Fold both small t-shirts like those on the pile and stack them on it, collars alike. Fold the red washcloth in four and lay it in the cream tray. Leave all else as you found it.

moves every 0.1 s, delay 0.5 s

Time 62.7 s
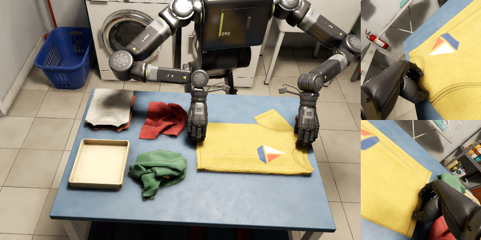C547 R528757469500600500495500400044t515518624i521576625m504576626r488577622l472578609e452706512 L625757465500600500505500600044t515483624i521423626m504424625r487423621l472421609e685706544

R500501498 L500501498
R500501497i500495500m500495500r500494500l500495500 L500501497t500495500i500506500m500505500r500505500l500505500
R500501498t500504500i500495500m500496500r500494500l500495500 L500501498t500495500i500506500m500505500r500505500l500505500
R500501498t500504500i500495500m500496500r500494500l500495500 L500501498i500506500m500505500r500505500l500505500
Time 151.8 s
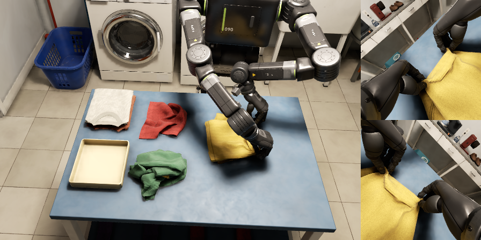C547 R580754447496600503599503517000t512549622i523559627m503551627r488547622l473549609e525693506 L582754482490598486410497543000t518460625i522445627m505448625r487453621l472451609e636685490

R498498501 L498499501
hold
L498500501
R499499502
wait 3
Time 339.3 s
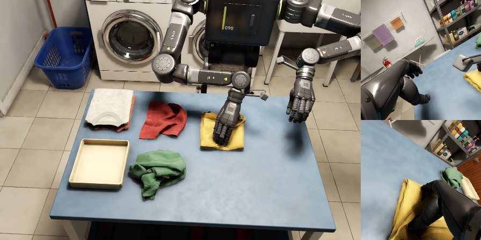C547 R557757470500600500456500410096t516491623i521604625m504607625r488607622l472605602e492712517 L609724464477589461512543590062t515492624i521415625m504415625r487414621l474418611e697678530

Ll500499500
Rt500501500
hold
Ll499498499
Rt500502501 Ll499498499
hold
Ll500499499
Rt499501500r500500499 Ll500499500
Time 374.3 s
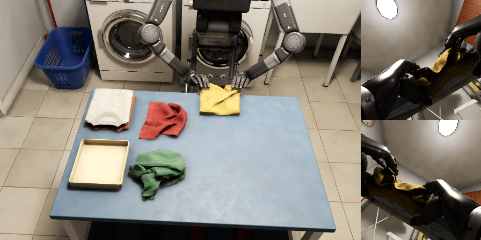C547 R537762537520515403508401486083t515499625i521596626m504598626r488598622l472600605e469728604 L570762536472516405509599514084t515502625i521404626m504402625r488402621l473411609e645728590

R500498503t500504500i500497500m500495500r500495500l501497501 Lt500497500i500504500m500505500r500505500l499497498e499498498
R500498503t500504500i500497500m500495500r500495500l501496502 L500498503t500497500m500505500r500505500l499496498
Rt500504500i500497500m500495500r500495500 Lt500497500i500503500m500505500r500505500l499492498
R500498502i500497500m500495500r500495500l500496502 L500499503i500503500m500505500r500505500
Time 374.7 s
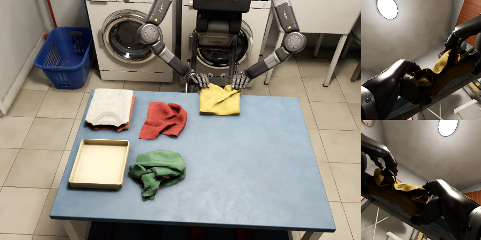C547 R537762538520515403508401486073t515505624i521592626m504594626r488593622l472598606e469728604 L570762537472516405509599514076t515498625i521408626m504407625r488407621l474417611e645728590

R500498502t500504500i500497500m500495500r500495500l500492502 Lt500497500i500504500m500505500r500505500
R500498503i500497500m500495500r500495500l500494501 L500498503t500497500m500505500r500505500
R500498503t500503500i500496500m500495500r500495500l500497500 Li500504500m500505500r500505500
Rt500503500i500496500m500495500r500495500 L500498502t500497500i500504500m500505500r500505500
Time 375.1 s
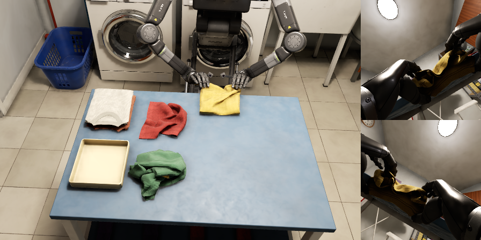C547 R537762539520515403508401486063t515510624i521588626m504587626r488587622l473593608e468727605 L570762538472516405509599514067t515495625i521412626m504414625r488414621l473416611e645727590

R500498502t500503500i500496500m500495500r500495500 L500498502t500497500i500504500m500505500r500505500
Rt500503500i500496500m500494500r500495500l499503498 Lt500497500i500504500m500505500r500505500
Rt500504500i500495500m500494500r500495500l499503498 Lt500497500i500505500m500505500r500505500
Rt500504500i500495500m500494500r500495500l499503498 Lt500496500i500505500m500505500r500505500
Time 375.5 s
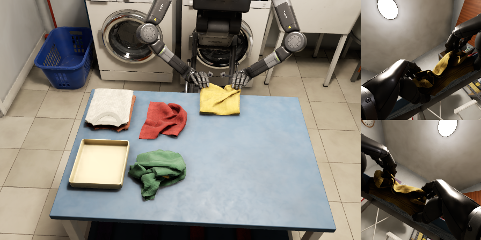C547 R537761540520515403508401486054t515514624i521584626m504581626r488580622l474583611e468727605 L570761539472516405509599514059t515492625i521416626m504420625r488420621l472410609e645727590

Rt500504500i500495500m500494500r500495500l499508498 Lt500496500i500506500m500505500r500505500
R500498500t500504500i500494500m500494500r500495500 L500498501t500496500i500506500m500505500r500505500
Rt500504500i500494500m500494500r500495500 Lt500495500i500506500m500505500r500505500
Rt500504500i500494500m500494500r500495500 L500498500t500495500i500506500m500505500r500505500
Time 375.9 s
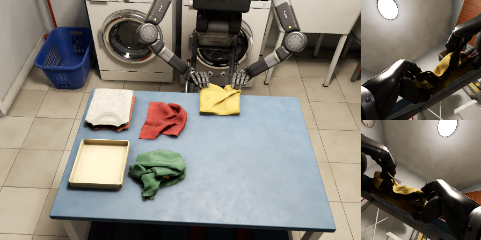C547 R537761541520515403508401486044t515517624i521579626m504574626r488574622l474582611e468727605 L571761539472516405509599514049t515488625i521421626m504426625r488426621l472410609e646727590

Rt500504500i500494500m500494500r500495500 Lt500495500i500506500m500505500r500505500
Rt500504500i500493500m500494500r500495500 Lt500495500i500507500m500505500r500505500
Rt500505500i500493500m500494500r500495500 Lt500494500i500507500m500506500r500505500
Rt500505500i500493500m500493500r500495500 Lt500494500i500507500m500506500r500505500
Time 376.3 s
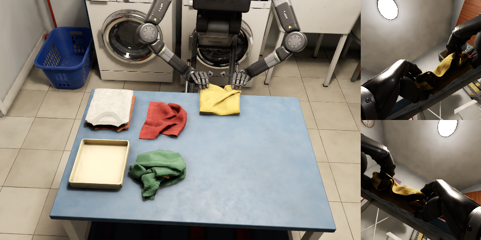C547 R537761540520515403508401486032t515522625i521572626m504567626r488568622l473590609e468727605 L571761539472516405509599514037t515483625i521429626m504433626r488433621l472410609e646727590

Rt500505500i500493499m500493499r500495500 Lt500494500i500507500m500506500r500505500
R500499500t500504500i500493500m500493499r500495500 Lt500493499i500507499m500506499r500505500
Rt500505500i500493500m500492499r500495500 Lt500493499i500508499m500506499r499505500
R500499500t500505500i500493500m500492499r500495500 L500498500t500494499i500508499m500506499r499505500
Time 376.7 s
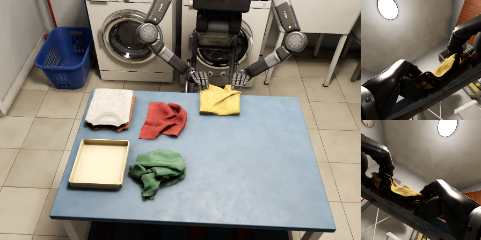C547 R537761540520515403508401486020t515527625i521564626m504560626r488561622l473590609e468727605 L571761539472516405509599514024t515477625i521437626m504439626r488439622l472410609e646727590

R500499500t500506499i500491498m500496498r500495500 Lt500495500i500508499m500505500r500505500
Rt500508499i500490497r500494500 Lt500494500i500509498m500506500r500506500
Rt501513496i499490496m501492496r500495500 Li500505499r500505500
Rt503529488i498482492m501487494l500499500 Lt500489497i499509497m500504498
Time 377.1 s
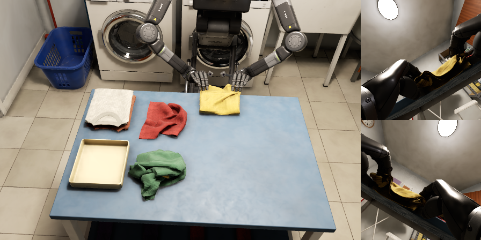C547 R537760540520515403508401486010t515531625i521557627m504555627r488555622l472590609e468727605 L571761539472516405509599514012t515471625i521443626m504446625r488445622l472410609e646727590

Rt506543477i497473487m502483492l500498501 Lt502470488i498520492m501510494l501501500
Rt507545474i498470485m503482491l500498501 Lt505456477i497528486m502514491l501502501
Rl500497501 Lt506454473i497531484m502516491l500503501
Rt507544474i497470485m503482490l500499500 L500502500t507455474i498531484
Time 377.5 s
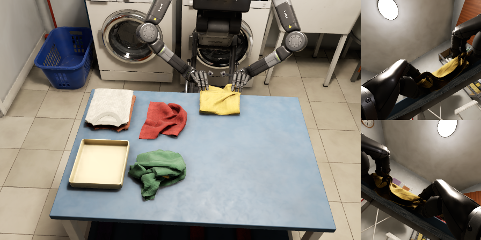C547 R537760540520515403508401486006t515533625i521555627m503553627r488548622l472590609e468727605 L571760539472516405509599514008t515470626i522446627m504449627r487452622l472410609e646727590

hold
Ri496469485m503481490 Ll501500500
Rt506545473i496469484 Li496532483m502517490
hold
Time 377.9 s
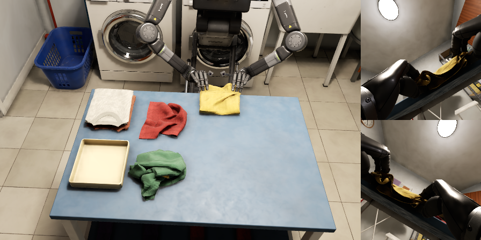C547 R537760540520515403508401487003t515535624i522555627m502553627r488547622l472587610e468727605 L570760539472515405509599513003t515466624i521446627m502449626r487452622l472411609e646727589

Ri496469484
R500499500 L500500500
R500494501 L500495501
R500489501502500500500 L500490501502500499500
